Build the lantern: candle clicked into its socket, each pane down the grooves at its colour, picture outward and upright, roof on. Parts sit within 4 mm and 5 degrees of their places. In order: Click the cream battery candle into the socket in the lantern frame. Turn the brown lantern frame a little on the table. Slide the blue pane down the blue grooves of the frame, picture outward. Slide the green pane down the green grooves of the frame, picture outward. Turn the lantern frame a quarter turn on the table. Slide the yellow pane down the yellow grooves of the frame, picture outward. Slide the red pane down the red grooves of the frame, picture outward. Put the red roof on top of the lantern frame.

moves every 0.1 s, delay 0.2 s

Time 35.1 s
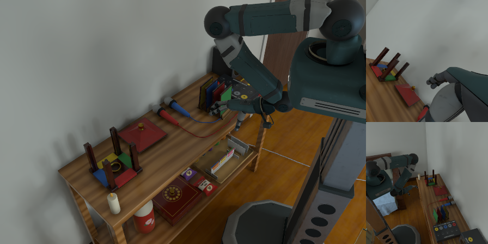C543 R540702472455588512417454531096t515488623i523605624m506606625e529606480

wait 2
Ri501500500
Ri502500500m501500500
Rm502500500
Rm502500500
hold
Ri501500500
hold
Rt500501500i501499500m500499500
R496499498499499498500t500511501i500485501m500488500
R489496494499496496500t500512501i500485501
R477493488499493495500t500515501i500487500m500488500
R465490481500489497500t500513500i500489500m500488500
R456487476500487497500t500513500i500488500m500488500
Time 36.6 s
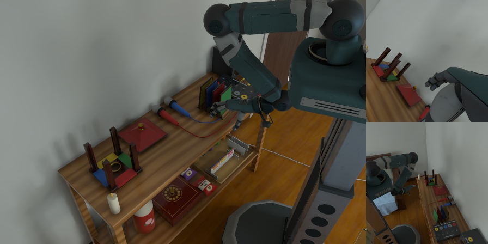C543 R537701470458590509414457529080t515498624i524592625m506596625e527599476

R452485473500487495500t500511500i500495500m500488500
R450484472500488494500t500505500i500495500m500495500
R450484471500489494500t500503500i500498500m500496500
R450484471500490494500t500505500i500495500m500497500
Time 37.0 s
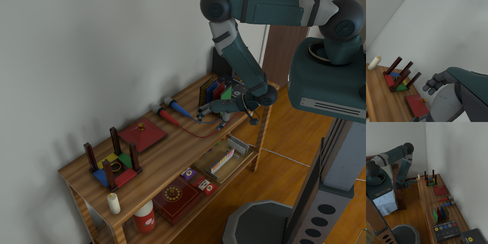C543 R522697461461592503409461515056t515511624i524581625m506583625e525583465

R450484471500491493500t501520497i499489499m500490498
R451485471500492493500t500507499i500496499m500496499
R451485471501492493500t500495500i500503500m500501500
R450485471501493494500
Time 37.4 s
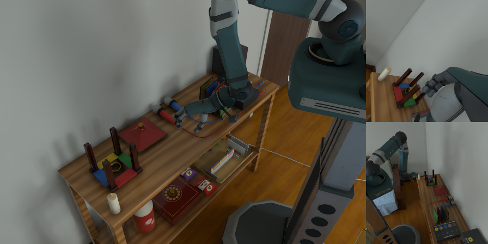C543 R502691449469595499405469502043t515519624i524576625m506578625e529563453

R450485471501494494500
R450485471501494494500
R451485471501494493500t500499500
R451485471501495493500
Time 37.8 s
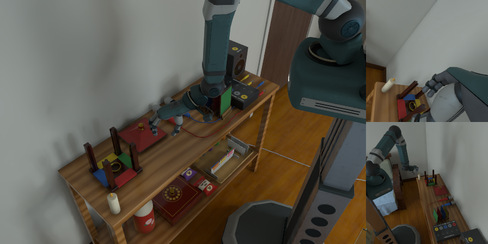C543 R482685437478598497403478491048t515516624i524578625m506578625e534553446

R451485472502495494500
R451485472502495494500
R451486472502496494500
R452486472501496494500
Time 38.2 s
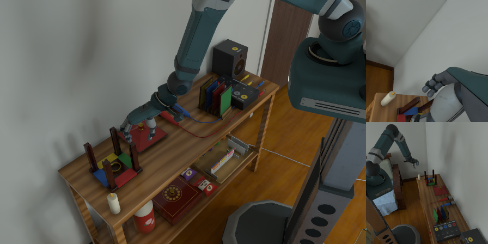C543 R462679425488599498402488483049t515515624i524579625m506578625e535552441

R453487472501496495500
R461488477501497496500
R473491484501498497500
R486495492
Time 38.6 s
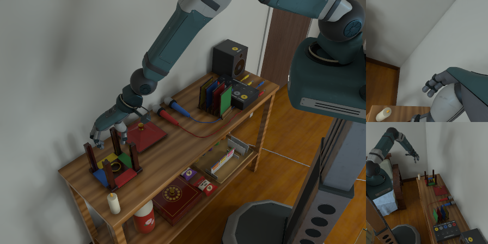C543 R442673414497600501403497477049t515515624i524579625m506578625e532559437

R495498497
hold
hold
hold
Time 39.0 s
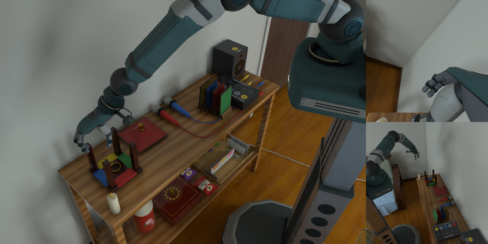C543 R435671409500600501403501475049t515515624i524579625m506578625e530565435

R500501501
R500505501e500505500
R500510500e500511500
R500516500e500516500
R500520500e500519500
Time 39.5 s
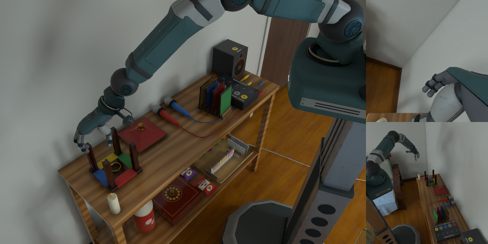C543 R435672409500600501403500476049t515515624i524579625m506578625e530565435

R500524500e499523500
R500526500e499525500
R500523500e500523500
R500522500e500522500
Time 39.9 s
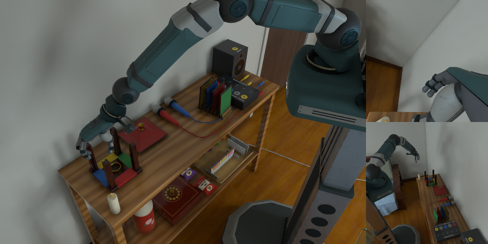C543 R435680409500600501403500476049t515515624i524579625m506578625e530573435

R501522500e500521500
R501521501e500521500
R500521501e500521500
R500520500e500521500
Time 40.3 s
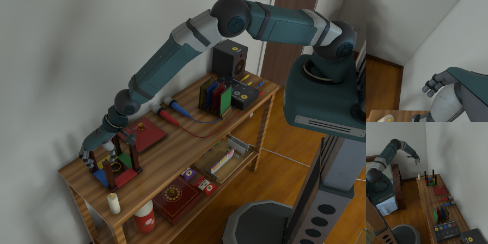C543 R435691409500600501403500475049t515515624i524579625m506578625e530585435

R500521500e500522500
R500523500e500523500
R500522500e500522500
R500520500e500520500
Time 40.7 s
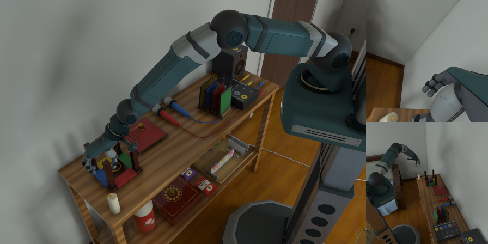C543 R435700409500600501403500476049t515515624i524579625m506578625e530594435

R500519500e500519500
R500518500e500519500
R500520500e500520500
R500519500e500519500
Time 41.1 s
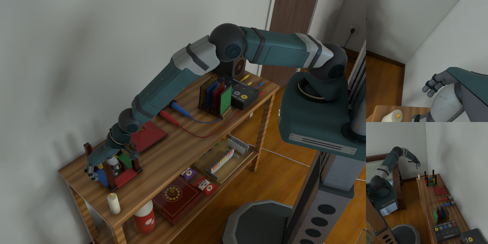C543 R435707409500600501403500475049t515515624i524579625m506578625e530600435

R501518500e500518500
R500519501e500519500
R500519501e500520500
R500520500e500521500
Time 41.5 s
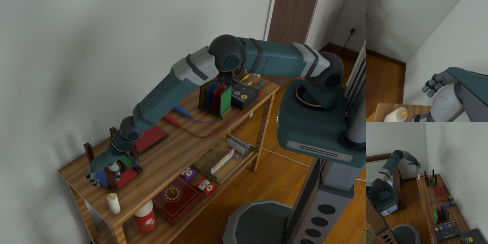C543 R435715409500600501403500475049t515515624i524579625m506578625e530608435

R500521500e500521500
R501520500e500520500
R500516500e501518500
R500511500e502514500
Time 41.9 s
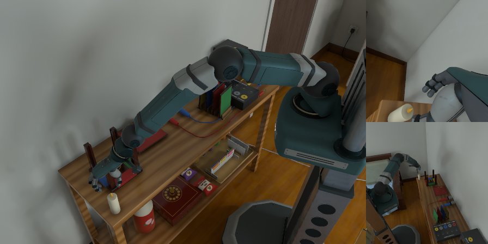C543 R435723409500600501403500475049t515515624i524579625m506578625e530616435

R500506500
hold
hold
hold
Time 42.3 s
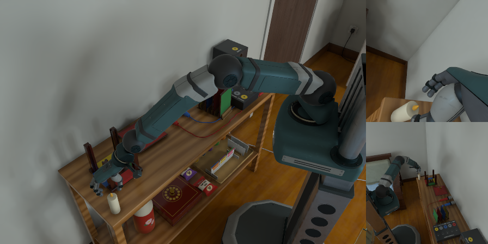C543 R435728409500600501403500476049t515515624i524579625m506578625e530622435

hold
R500505501
R500511502
R500519502
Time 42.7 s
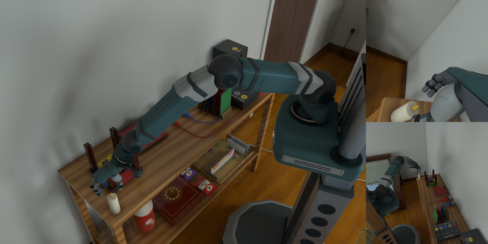C543 R435728409500600501403500476049t515515624i524579625m506578625e530622435

R500525501
R500527500
R501527500
R500522500
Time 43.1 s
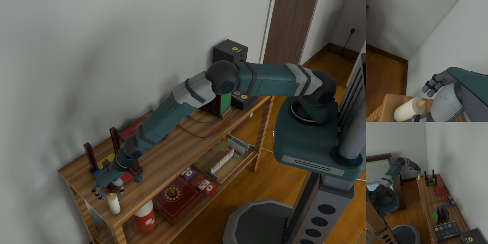C543 R435737410500600502403500476049t515515624i524579625m506578625e529627435

R500516500
R500508500
hold
hold
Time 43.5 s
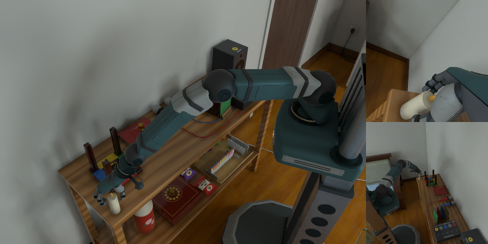C543 R435745410500600502403500476049t515515624i524579625m506578625e527634435

Rt500505500i500495500m500495500
hold
Rt500505500i500495500
Rt500504500i500495500m500495500
Rt500504500i500495500
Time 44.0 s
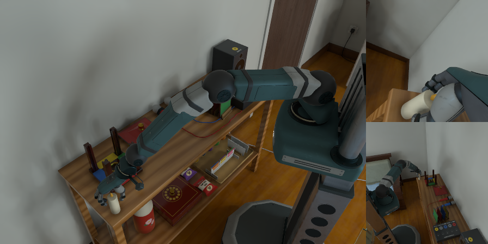C543 R435745410500600501403500476043t515518624i524575625m506575625e527635435

Ri500495500m500495500
Rt500504500i500495500m500495500
Rt500504500i500499500m500495500
Rt499500500m501500500
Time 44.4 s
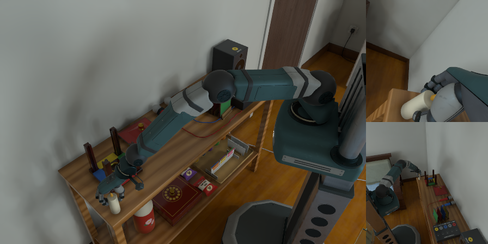C543 R435745410500600501403500476033t515522624i524570625m506570625e527635435

Rt500510498i499495499m500496499
Rt501521494i499489497m500491496
Rt503529491i498485496m499487495
hold
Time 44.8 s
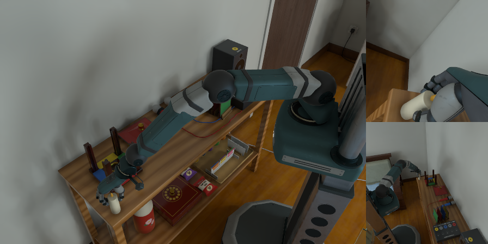C543 R435745410500600501403500476031t515522624i524569625m506568625e527635435

Rt503528491i498485496m499486495
hold
hold
hold
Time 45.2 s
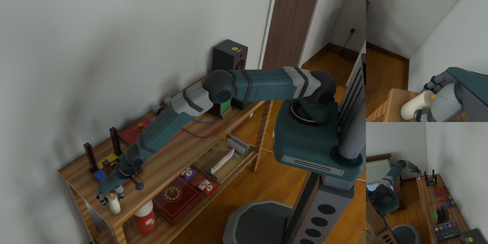C543 R435745410500600501403500476028t515524624i524567625m506567625e527635435

R500492500
R500483500
R500467500
R500454501
R500445503
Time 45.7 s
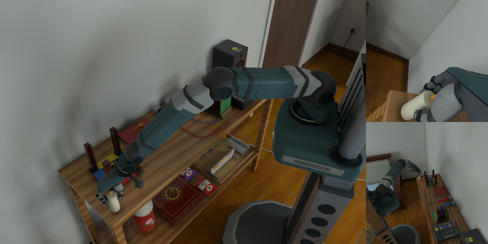C543 R435741410500600501403500476028t515524624i524567625m506567625e527632435

R499444507500501500500
R498445514500502500500
R497447521500503500500
R496449526500504500500
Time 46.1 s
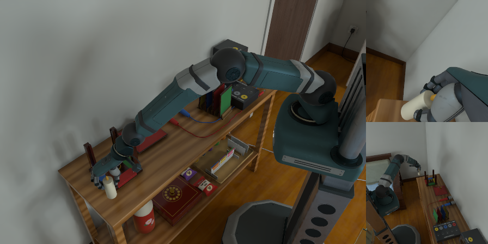C543 R434719411499600501403499477028t515524624i524567625m506567625e532617436

R496453531500505500500
R494464540500507500500
R493476549500508500500
R492487555500509500500
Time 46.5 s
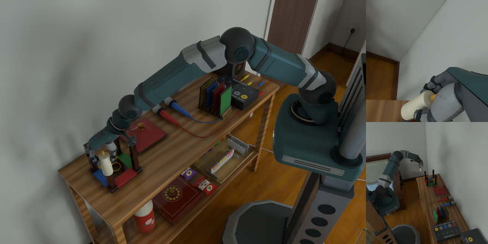C543 R432697425499600501401499484028t515524624i524567625m506567625e538603444

R492493557500509501500
R493501554500508501500
R493509548500507500500
R495523533500505500500
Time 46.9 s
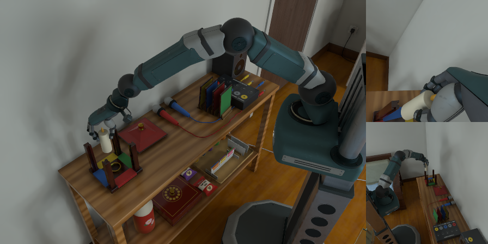C543 R429694444498600501400498495028t515524624i524567625m506567625e538602450

R498535518
R500542507
R500543502
R500543501
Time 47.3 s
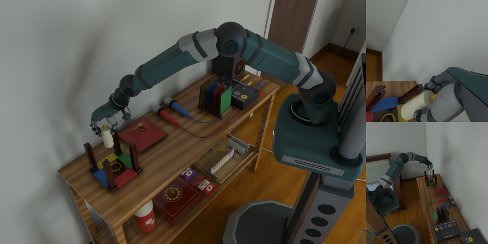C543 R427704456498600501400498501028t515524624i524567625m506567625e535608456

R500543501
R500542500
R501541500
R500533500
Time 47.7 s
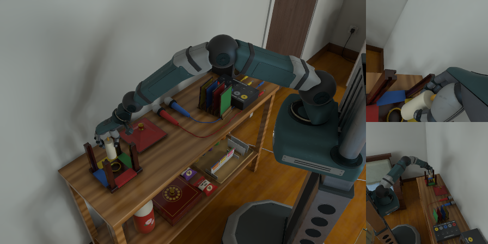C543 R427722456498600502400498501028t515524624i524567625m506567625e530618456

R500523500
R500511500
hold
hold
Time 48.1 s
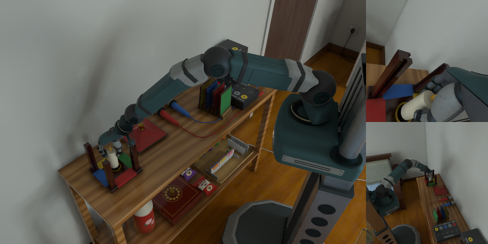C543 R427734456498600502400498501028t515524624i524567625m506567625e527627456

hold
R501503500
R501506501500501500500
R500508501
R500507501
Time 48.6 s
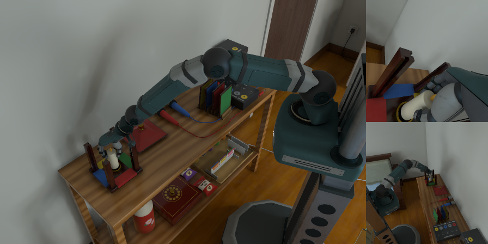C543 R427736456498600502400498501028t515524624i524567625m506567625e526629456

R500505500500500500500
hold
hold
hold
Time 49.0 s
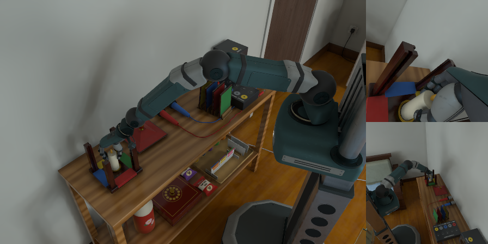C543 R427738456498600501400498502028t515524624i524567625m506567625e526631456

R500503500
R500507500
R500510500
R501510500
R501511500t504528491i498485495
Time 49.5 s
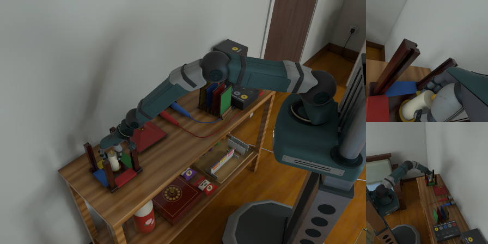C543 R427739456498600501400498502028t515524624i524567625m505567625e525632456

hold
hold
R501513500t504533488i498483495m500485494
R501516500t506544479i497477492m500479490
Rt506546478i497476491m500478490
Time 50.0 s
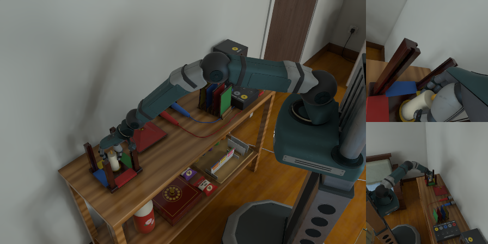C543 R427740456498600501400498502028t515524624i524567625m505566625e525632456

Ri496476491
R501516499t506546478
hold
hold
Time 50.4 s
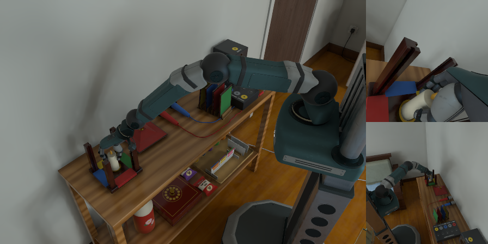C543 R427740456497600501400497502027t515525624i526566625m508567625e525633456

R501518499
R502521500
hold
R501520499
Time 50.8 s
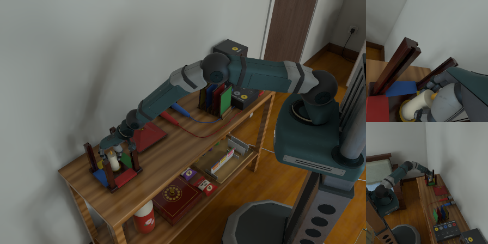C543 R427740456497600501400497502027t514525624i525566625m509567625e525633456

hold
R501520499
R501519499
R501515499
R501510499
R501504499
R501500499t505536486i496482494m497483493
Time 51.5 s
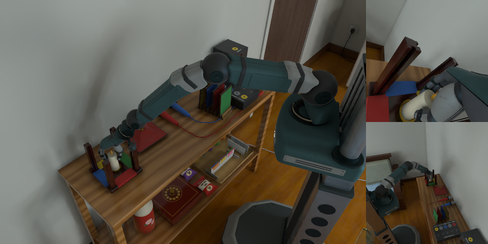C543 R427740456497600501400497502027t514525624i525566625m509567625e525633456

R501500499t501513497i499494499m499494498
R501500499t500499500i500501500m500501500
Rt500497500i501503500m501503500
Rt501495500i500504500m501504500
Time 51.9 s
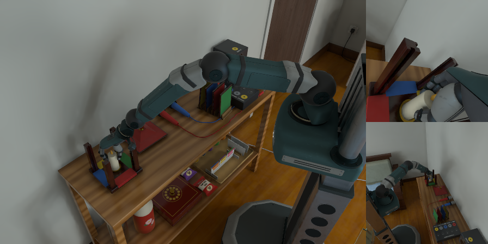C543 R427740456498600501400498502028t514524624i525567625m507567625e525632456

Rt501491500i499510500m500509500
Rt501494500m499510500
Rt501497500i499505500m498505500
Rt500501500i499500500m499500500
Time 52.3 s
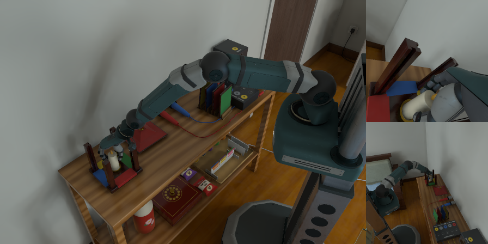C543 R427740456498600501400498502038t514519624i525572626m508573625e525632456

Rt500501500m499498500
hold
hold
R500493500
R500485500
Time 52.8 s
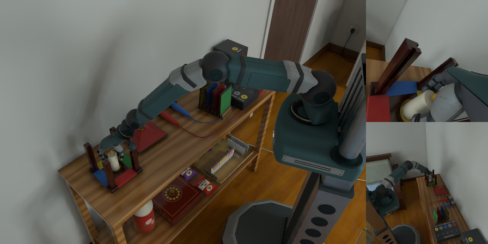C543 R427740456498600501400498502045t515517624i524576626m506577625e525632456

R500471500
R500460500
R500452500
R500452500
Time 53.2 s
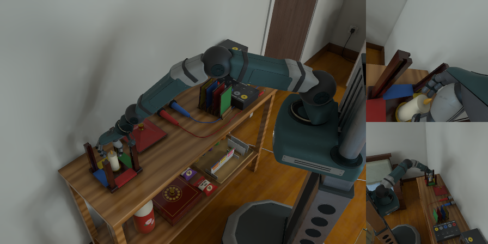C543 R427731456498600501400498502045t515517624i524576626m506577625e527627456

R500459500502497498500
R500471499504494495500
R500486498508487489500
R499496498511481485500
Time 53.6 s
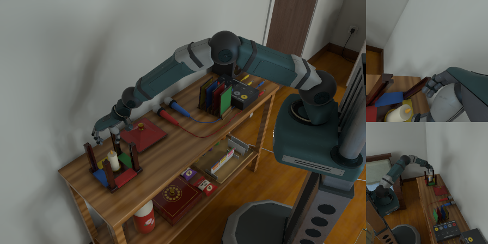C543 R428714456499600503400499499045t515517624i524576626m506577625e531615456

R500501498512477483500
R500502498510477484500
R501501498507482487500
R501501498504488492500
